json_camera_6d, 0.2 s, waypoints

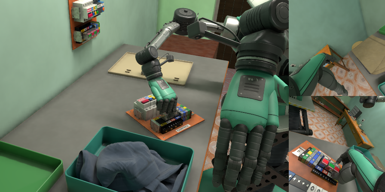R 77 65 1017, -4 87 49, 63 40 -66, 12, tips 15 27 124, 16 63 125, 7 45 62, -10 43 56, -22 42 51. L 131 94 448, -4 87 50, 34 -45 82, 96, tips 15 12 123, 21 -106 124, 4 -106 125, -13 -107 122, -28 -104 102. Base. Camera 628, 4 -86 -50
{"right": {"position": [0.077, 0.065, 1.017], "rotation": [0.774, -0.281, 0.567, 0.631, 0.404, -0.662], "gripper": 0.012, "thumb": [0.015, 0.027, 0.124], "index": [0.016, 0.063, 0.125], "middle": [0.007, 0.045, 0.062], "ring": [-0.010, 0.043, 0.056], "little": [-0.022, 0.042, 0.051]}, "left": {"position": [0.131, 0.094, 0.448], "rotation": [-0.939, -0.202, 0.280, 0.343, -0.455, 0.822], "gripper": 0.096, "thumb": [0.015, 0.012, 0.123], "index": [0.021, -0.106, 0.124], "middle": [0.004, -0.106, 0.125], "ring": [-0.013, -0.107, 0.122], "little": [-0.028, -0.104, 0.102]}, "base": [0.000, 0.000, 0.000]}

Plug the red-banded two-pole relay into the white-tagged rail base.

{"right": {"position": [0.077, 0.067, 1.020], "rotation": [0.773, -0.289, 0.565, 0.633, 0.404, -0.660], "gripper": 0.000, "thumb": [0.016, 0.039, 0.122], "index": [0.017, 0.054, 0.122], "middle": [0.007, 0.046, 0.062], "ring": [-0.010, 0.042, 0.056], "little": [-0.022, 0.042, 0.050]}, "left": {"position": [0.129, 0.095, 0.448], "rotation": [-0.939, -0.201, 0.280, 0.343, -0.456, 0.821], "gripper": 0.096, "thumb": [0.015, 0.012, 0.123], "index": [0.021, -0.106, 0.124], "middle": [0.004, -0.106, 0.125], "ring": [-0.013, -0.107, 0.122], "little": [-0.028, -0.104, 0.102]}, "base": [0.000, 0.000, 0.000]}
